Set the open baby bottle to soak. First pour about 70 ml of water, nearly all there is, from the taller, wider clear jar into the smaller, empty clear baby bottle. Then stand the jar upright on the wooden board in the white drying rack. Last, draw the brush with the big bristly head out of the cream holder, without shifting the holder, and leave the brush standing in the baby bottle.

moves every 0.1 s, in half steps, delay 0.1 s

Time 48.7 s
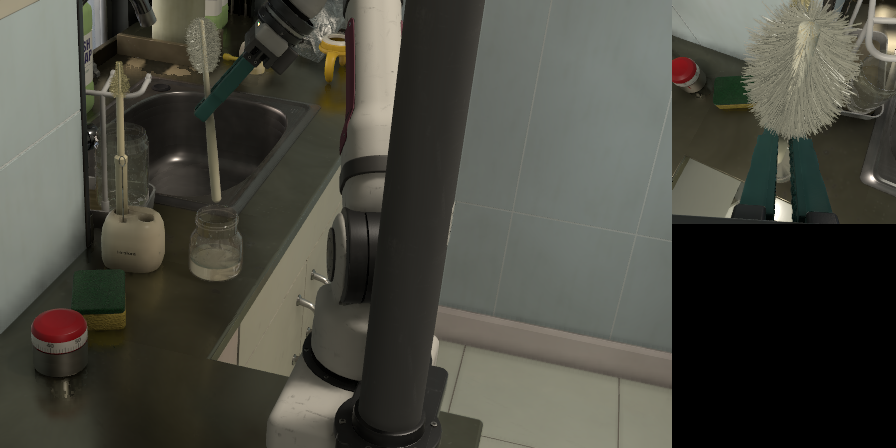C528 R467627553439578488493510599009

hold
hold
hold
hold
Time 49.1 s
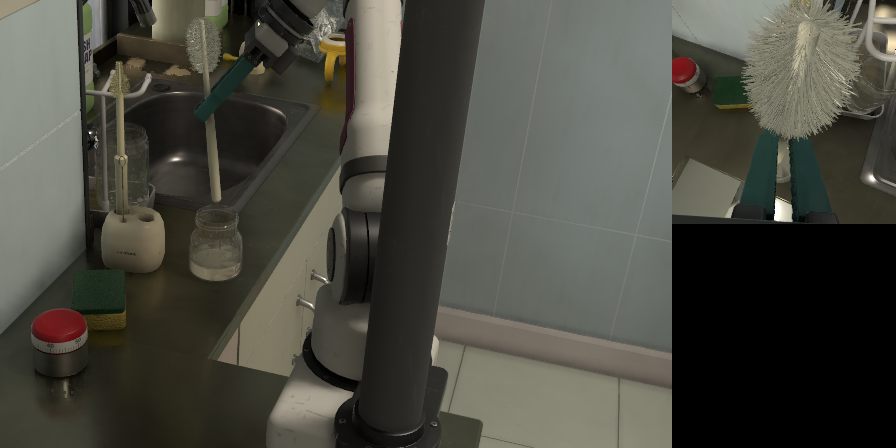C528 R467627553439578488493510599009

hold
hold
hold
hold
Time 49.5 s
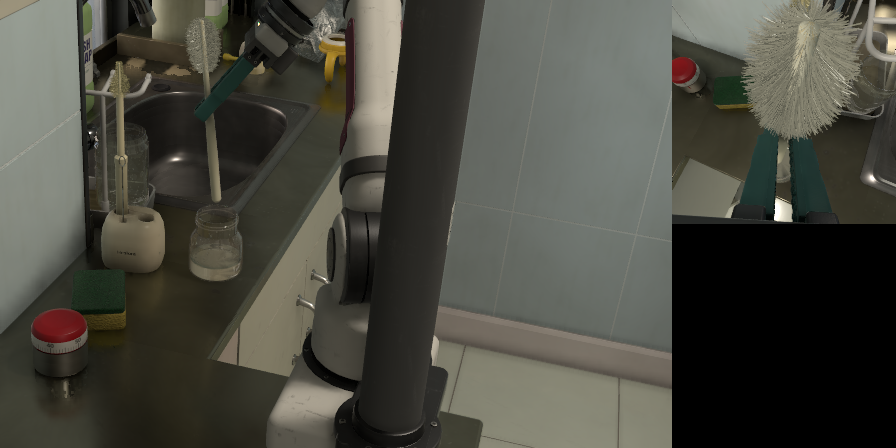C528 R467627553439578488493510599009

hold
hold
hold
hold
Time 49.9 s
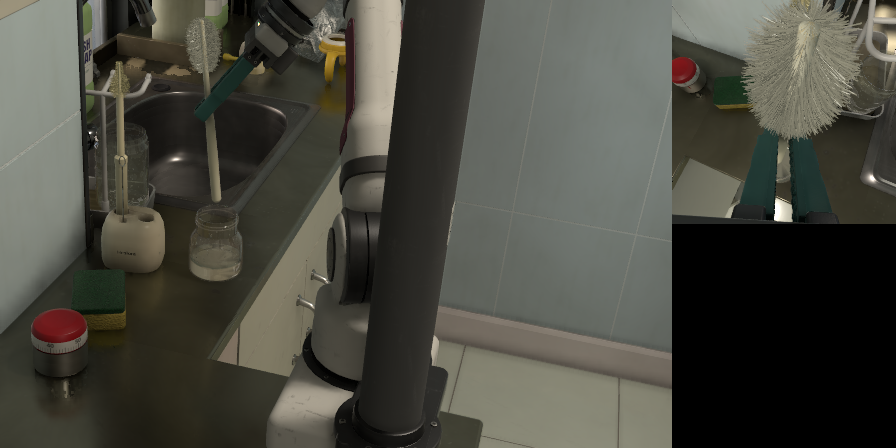C528 R467627553439578488493510599009

hold
hold
hold
hold
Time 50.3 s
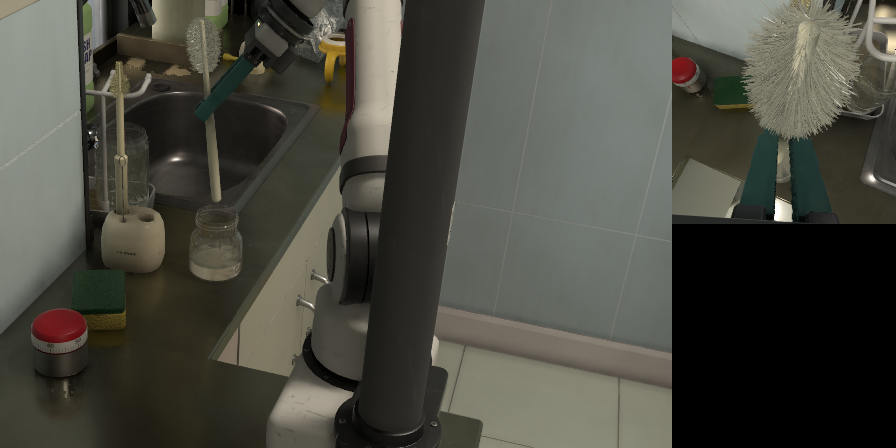C528 R467627553439578488493510599009

hold
hold
hold
hold
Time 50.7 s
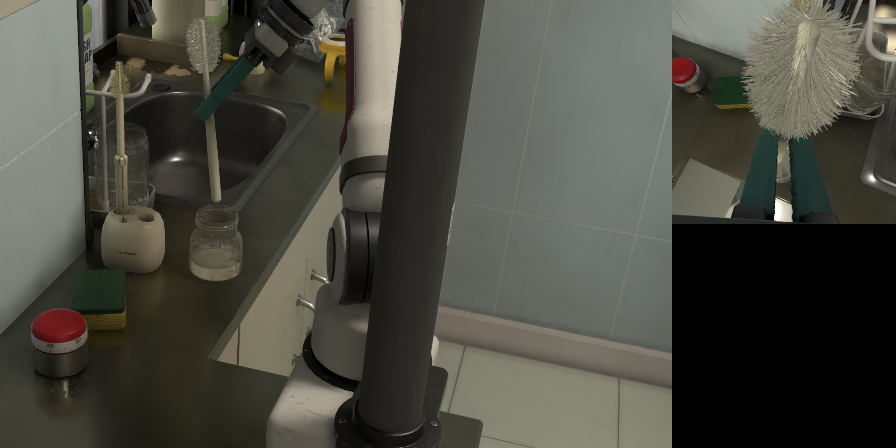C528 R467627553439578488493510599009

hold
hold
hold
hold
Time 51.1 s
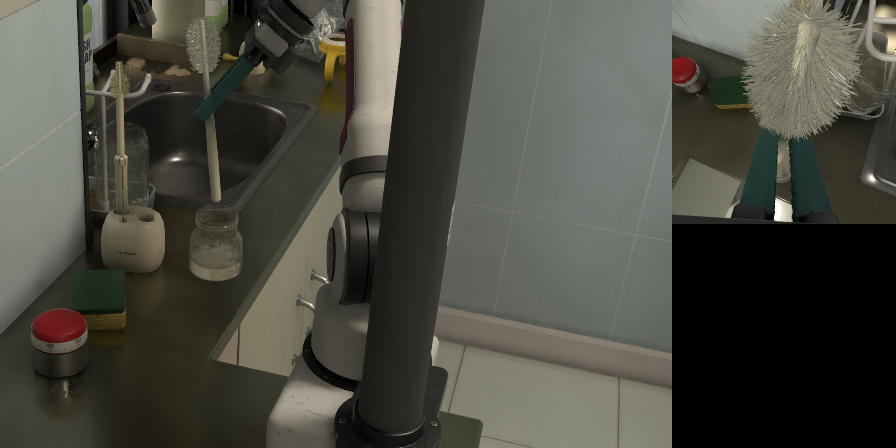C528 R467627553439578488493510599009

hold
hold
hold
hold
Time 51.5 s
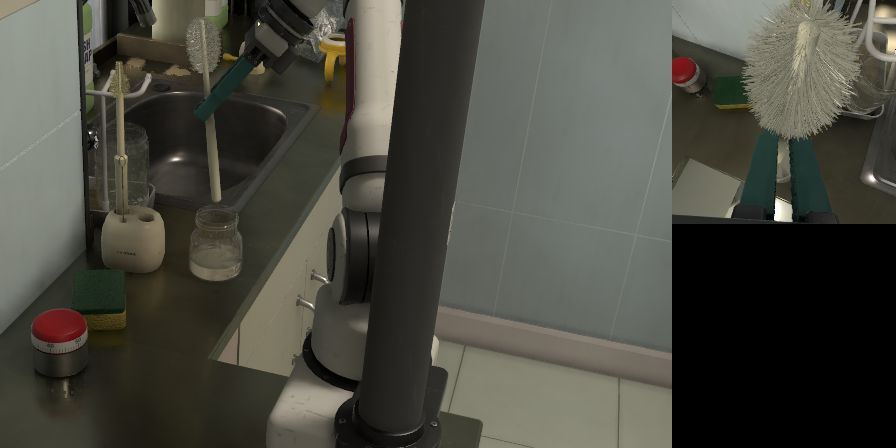C528 R467627553439578488493510599009

hold
hold
hold
R498510502498500498500
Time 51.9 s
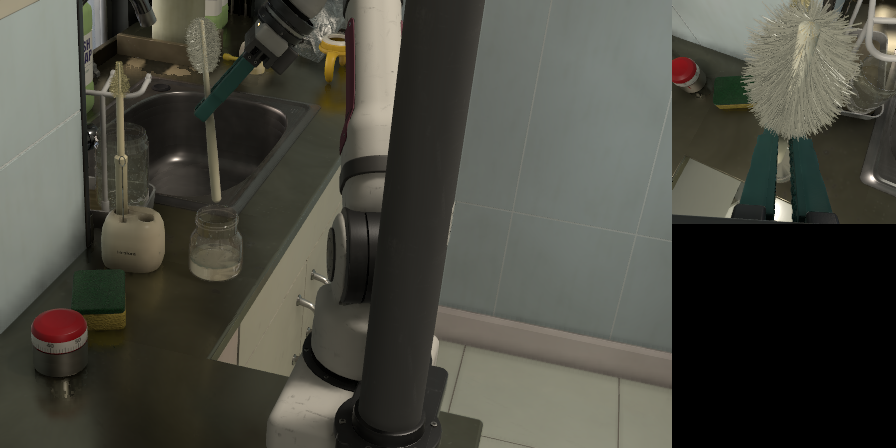C528 R467627553439578488493510599009

R494520503495500495500
R493532505494500491500
R493542505494500489500
R493552505492500487500
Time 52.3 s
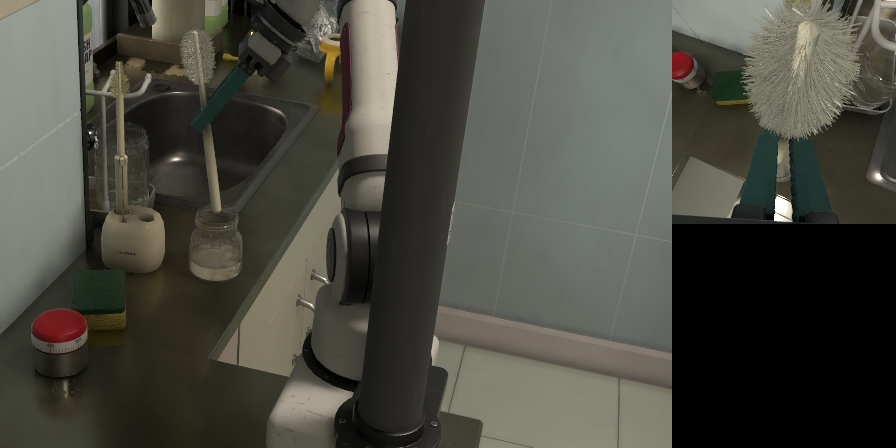C528 R466633554443581485494514599009

R494558503490502486500
R496560503489502484500
R498558502491500483500
R498552502491500485500
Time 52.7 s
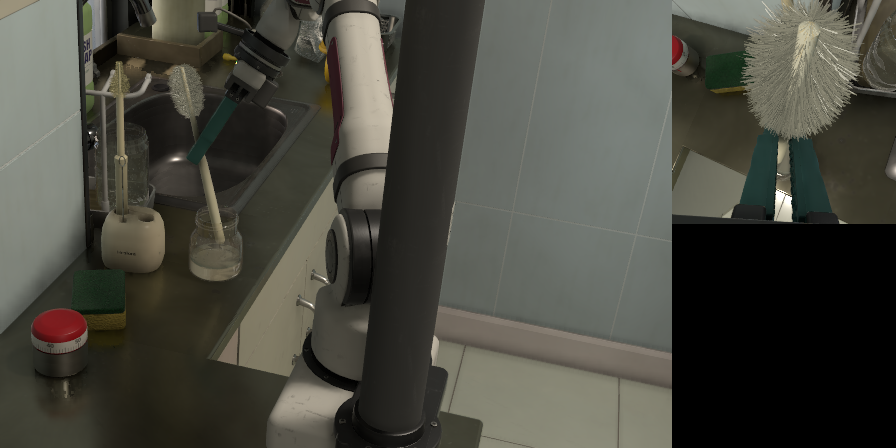C528 R465645555452585479496522597009

R498544500492500487500
R500532500494500491500
R500522500497500492500
R500514500497500494500
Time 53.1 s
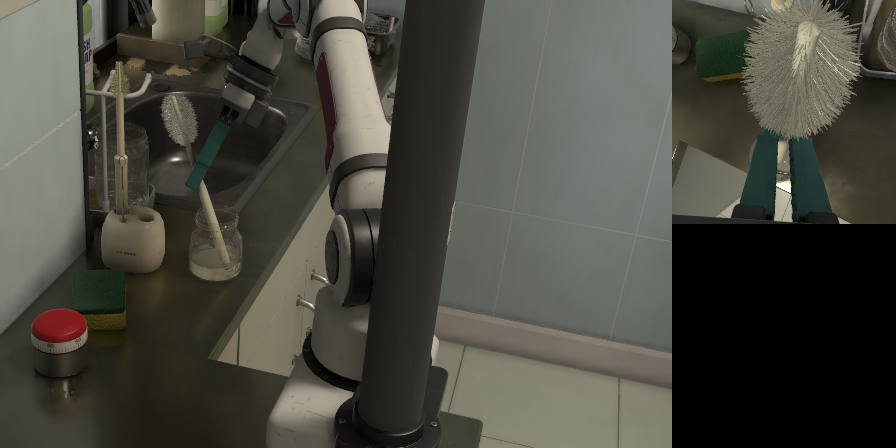C528 R465654555460588473498528596009

R500508500498500498517
R500506502
hold
hold
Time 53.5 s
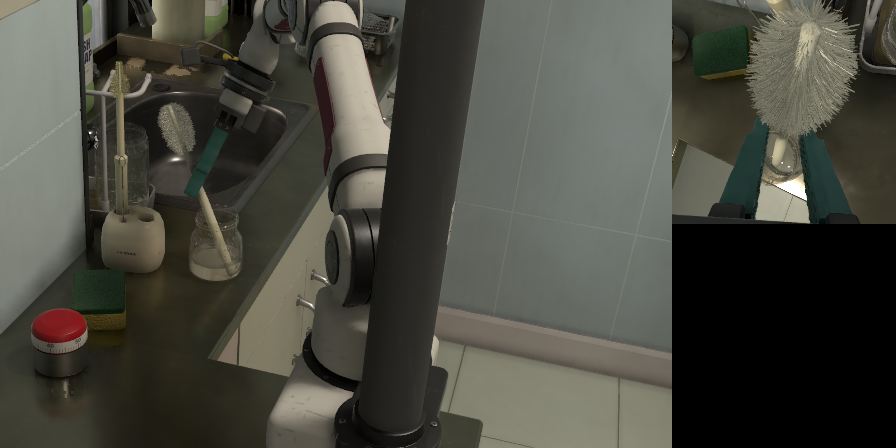C528 R465656555461588472499529596026

hold
hold
hold
hold
